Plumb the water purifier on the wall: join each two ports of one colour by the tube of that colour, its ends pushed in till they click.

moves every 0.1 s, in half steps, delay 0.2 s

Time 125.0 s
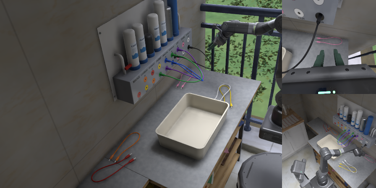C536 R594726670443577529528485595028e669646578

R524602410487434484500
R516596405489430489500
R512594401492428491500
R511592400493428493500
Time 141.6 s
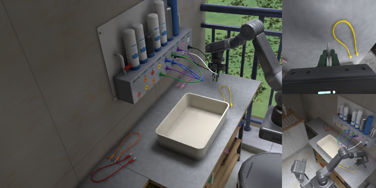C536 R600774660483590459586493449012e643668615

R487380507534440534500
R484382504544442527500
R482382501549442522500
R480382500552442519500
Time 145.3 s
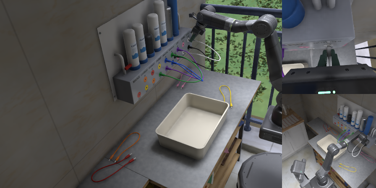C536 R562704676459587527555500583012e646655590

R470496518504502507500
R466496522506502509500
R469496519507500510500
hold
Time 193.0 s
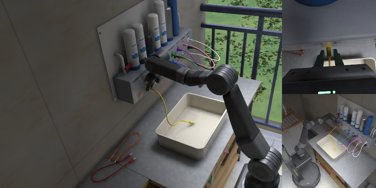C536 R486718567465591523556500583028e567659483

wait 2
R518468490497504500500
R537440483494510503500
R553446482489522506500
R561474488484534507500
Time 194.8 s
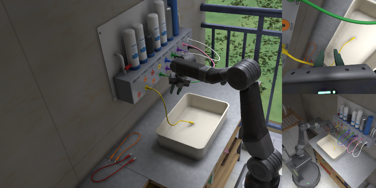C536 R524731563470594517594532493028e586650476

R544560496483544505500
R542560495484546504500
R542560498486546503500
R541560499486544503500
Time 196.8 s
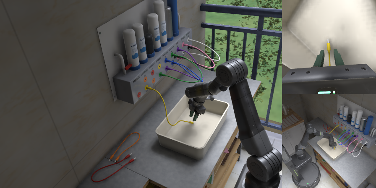C536 R545785568478597511537519409028e578662499

R496526501
R497516500
R499508499
R499504499
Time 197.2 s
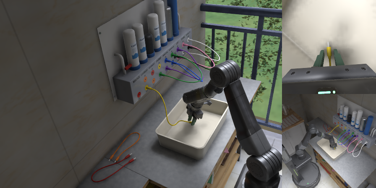C536 R544792569478597511537519409028e574666503

hold
hold
hold
R501498499500500500472
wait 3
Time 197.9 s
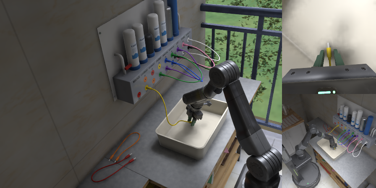C536 R543793569478597511537519409028e574666504

hold
hold
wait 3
R499468499501500501500
R497432497504498501500
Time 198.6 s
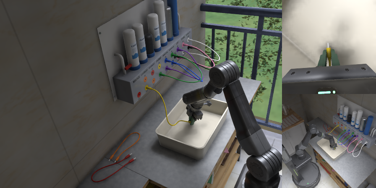C536 R543793569478597511537518409012e574666504

R492400491508490506500
R485382487514478509500
R478372480524456510500
R472370477531438509500
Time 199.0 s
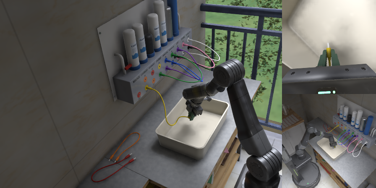C536 R542777568475596514542524412012e581657492

R475374483530426505500
R479380493527418499500
R480388503527414496500
R480394508527414496500
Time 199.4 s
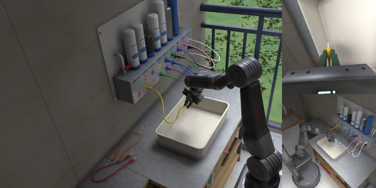C536 R536749564462591519575542449012e590650477

R479396518531412495500
R478396529538412493500
R480396545545414489500
R480396559554418486500
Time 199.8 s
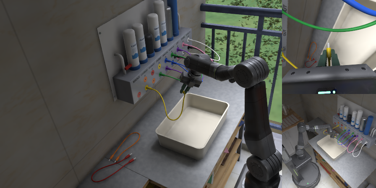C536 R532725568456589512589542517012e591649477

R472412572555430482500
R462434579553446482500
R450470569537466489500
R446500553520484495500
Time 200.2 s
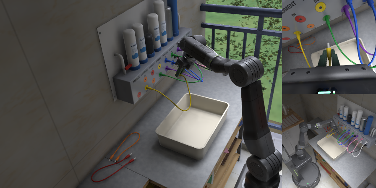C536 R526704582457588521565514574012e586653485

R453512535
R467512521503498500500
R484506507
hold
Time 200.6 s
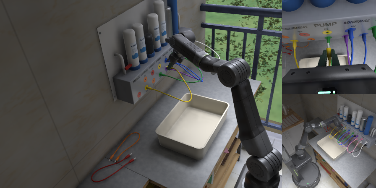C536 R516704593459587528556500583012e578658493

hold
hold
hold
R499500499
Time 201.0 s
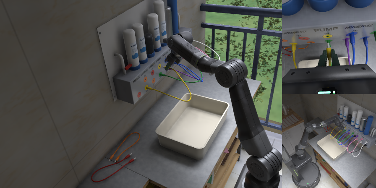C536 R515705594458586528556500583012e578659493

R487498507
R477498514500500497500
R479500513
R484498507500500500500
R490496504
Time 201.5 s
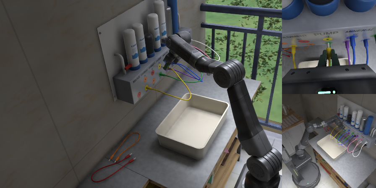C536 R511705596459587528556500583012e575662497

R490498504501500501500
R489498506
R487498507
hold
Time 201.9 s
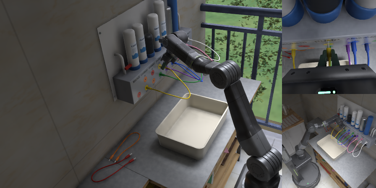C536 R509705598459587528556500583012e573663498

hold
hold
R486498506503500503500
R477498511503500506500
R470498515506500509500
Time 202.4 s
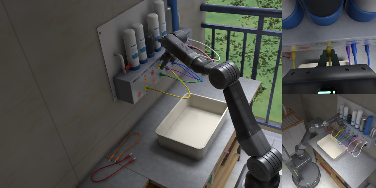C536 R508705598459587528556500583012e572664499

R466496517
R470496515507500507500
hold
hold
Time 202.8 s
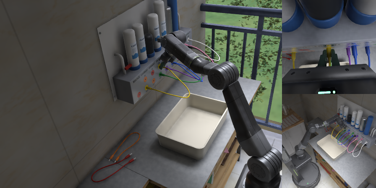C536 R507705599458587528556501583012e571666501

R489496506503500503500
R503498497500500500500
R507498496
R507498493
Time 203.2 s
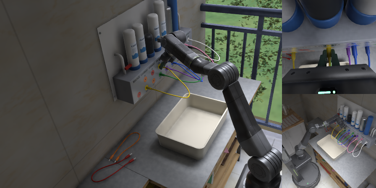C536 R507705599458587528556500583012e571665500

hold
hold
R501498496500500497516
R500498497
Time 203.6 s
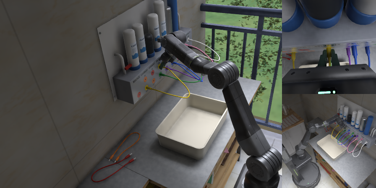C536 R507705599458586528556500583012e572664499

hold
R500498497
hold
hold
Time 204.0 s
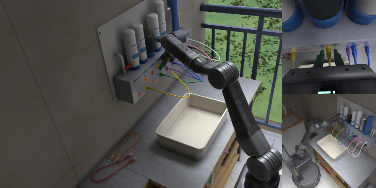C536 R507705599459587528556500583028e572665499

hold
hold
R513464487503498500500
R526432475509498497500
R527424462523494492500
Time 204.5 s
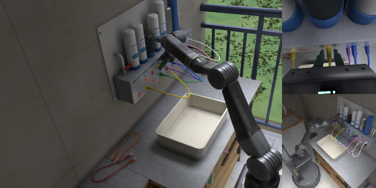C536 R507704599459587528556500583028e572664499

R513440456540490486500
R498464455548486481500
R486488457550484479500
R476506456551480478500
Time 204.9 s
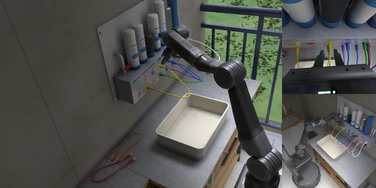C536 R511690591463582544550477584028e578654483

R472514449550476476500
R467520437545474478500
R460528430541472479500
R450542423536468482500
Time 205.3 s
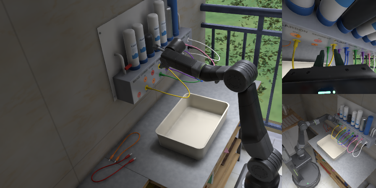C536 R505692581468567567529440574028e583649470

R441554415528466486500
R439564409517460495500
R437568405507456501500
R439568403499452507500
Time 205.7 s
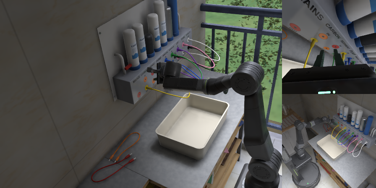C536 R493702563457554573504421561028e585648463

R440568402493450513500
R440562410490450518500
R436560417486450522500
R431566430481452524500
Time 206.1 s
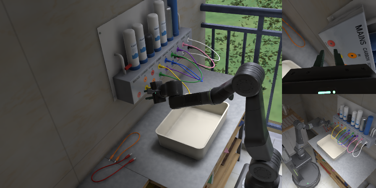C536 R479718542431551551487421560028e584648463

R430574443477452522500
R428582458472452520500
R431588467466454514500
R437592473462454507500
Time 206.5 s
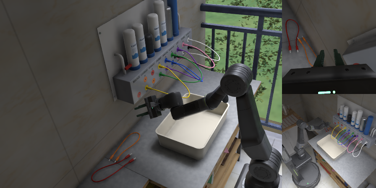C536 R463733527410542515476427564028e569655475

R445590475462454501500
R454584478463452494500
R461576483466452486500
R468566490472456480500
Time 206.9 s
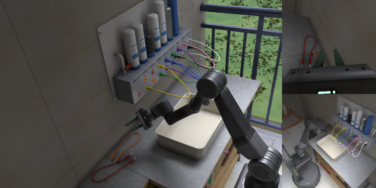C536 R451751520410538477458443571028e555668490

R472554494482458476500
R477542500492464474500
R482536504499470470500
R483534508507474468500
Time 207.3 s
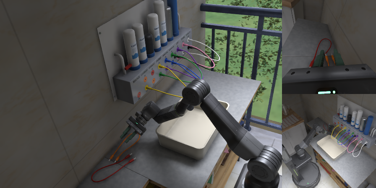C536 R442767516434542438425469558028e540694508

R484534513512480466500
R484532515517488466500
R486530517522494468500
R484530513521498473500
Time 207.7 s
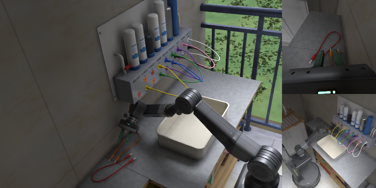C536 R439775518459559431410487542028e533709512

R482532504519500479500
R484530496513500487500
R490526490507502493500
R496516490
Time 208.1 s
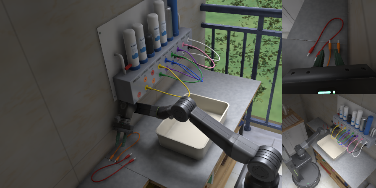C536 R435782520474576440408499539028e528719511

hold
hold
hold
hold
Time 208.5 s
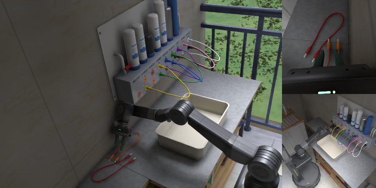C536 R434785519475577442408500540028e527720510

hold
R503498500
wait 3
R495518480518502493500
R489538463534504486500
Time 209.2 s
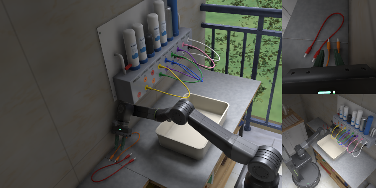C536 R434785519475577442408500540028e527720511

R488538462524504490500
R492534477
R496526487
R499516490
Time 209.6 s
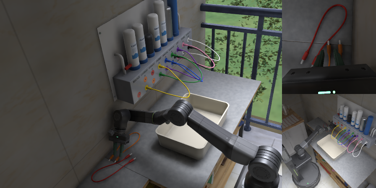C536 R431794513479587455409500543028e524716504

R500506494
R500502497
R501500499
hold
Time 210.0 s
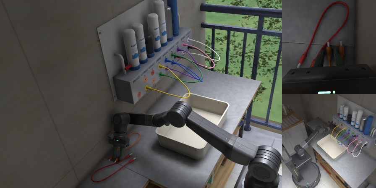C536 R430796512479587455409500543028e523717503

hold
hold
R501498499501500499472
hold
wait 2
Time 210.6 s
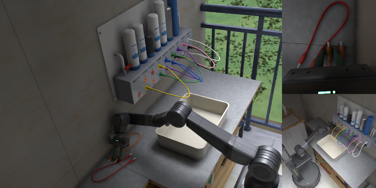C536 R430796511479587455409500543028e523717503

hold
hold
hold
hold
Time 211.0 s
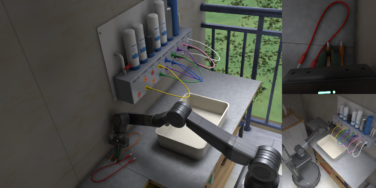C536 R430796511479587456409500542012e523717503

R502468490494502503500
R500436477484504504500
R502420448465510507500
R502426419445516509500
R501432418436524515500
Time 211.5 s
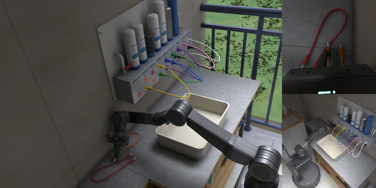C536 R430787508476582449411502545012e525711502

R501440435439532518500
R506442458453536518500
R513438476473538518500
R526424486498536521500
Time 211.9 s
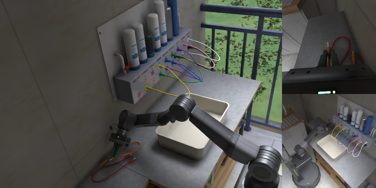C536 R430773492455550426420515558012e529700499

R541410490524530521500
R554398495544524522500
R561392502555522522500
R564388511558520522500
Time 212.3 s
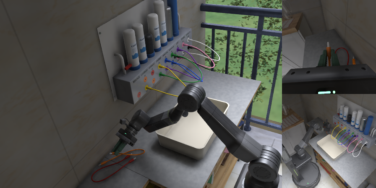C536 R437756489431543442436499577012e545674486

R562384518556520520500
R559382523555518522500
R558380525556512523500
R555378522561504525500
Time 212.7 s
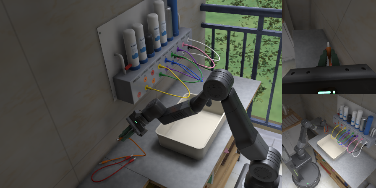C536 R450731492416548475452456576012e571653469

R551376517565500523500
R544384516569496522500
R534392517572494519500
R524404524573496512500
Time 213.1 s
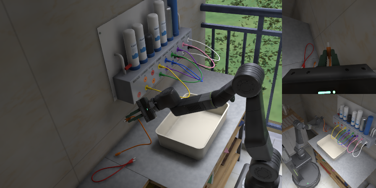C536 R462704497408539499465418546012e592646458

R518410530573500506500
R517414540574508504500
R519416551571518501500
R529420567555536496500
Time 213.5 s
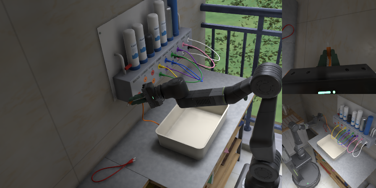C536 R467685502405529513471404500012e599645453

R543428578537554498500
R559438580514564506500
R571456576494566514500
R579470569480564522500
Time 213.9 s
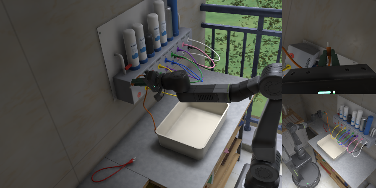C536 R475667518417518553462412471012e606644450

R579484560469560528500
R576500554462554532500
R572512550457550534500
R565526546454544534500
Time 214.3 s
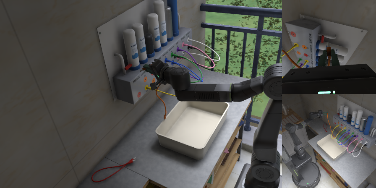C536 R492661532445518582472404503012e607644449

R555536542450540535500
R548544540449536536500
R542552537447534535500
R538558533446534533500
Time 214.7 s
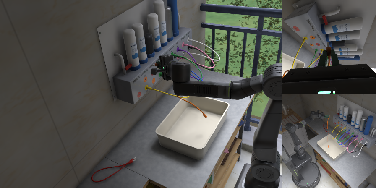C536 R506667542465537586504409541012e606644450

R532562530445532532500
R528566531445532532500
R527572536443532531500
R521580541439528526500
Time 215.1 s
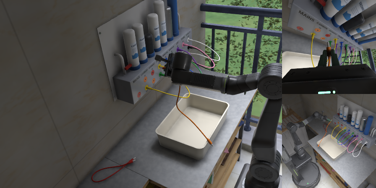C536 R513679549472559576535433566012e603644451

R514586548438522522500
R501588558445510515500
R488582562456498509500
R475568558472492505500
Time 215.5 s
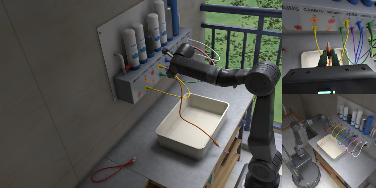C536 R517699560470584545561481577012e591647465

R468552548486492503500
R463538539493494501500
R463530534496496501500
R466524528
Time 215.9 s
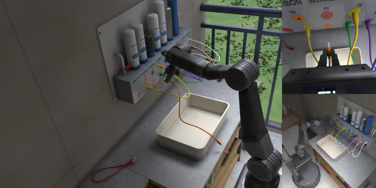C536 R511713572465590526557498582012e580653480

R473518518500498500500
R484508507
hold
hold
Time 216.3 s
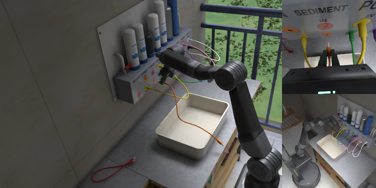C536 R504718578465591524556500583012e575657486

hold
hold
hold
hold
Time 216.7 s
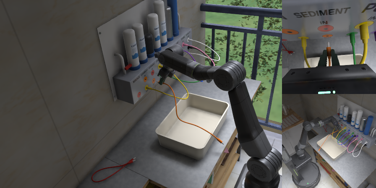C536 R504718578465590524556500583012e575657486

hold
R489498506499500499500
R479498513
R480500511499500499500
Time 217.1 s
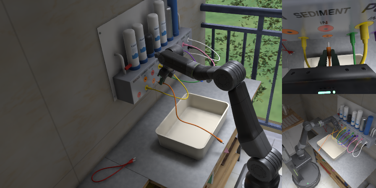C536 R504718578465590524556500583012e573658487

R487496507
R490496504
R489498506501500501500
R489498508
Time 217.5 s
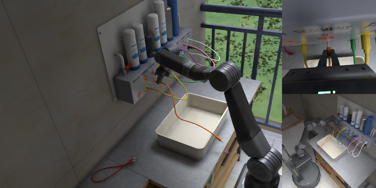C536 R500718581466591523556500583012e570660490

R487498507
R489498506
hold
R494498503
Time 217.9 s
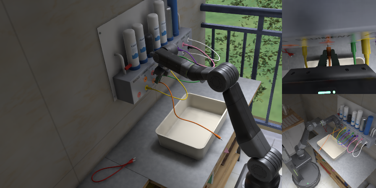C536 R498718582466591523556500583012e569662491

hold
hold
hold
R486498508504500504500
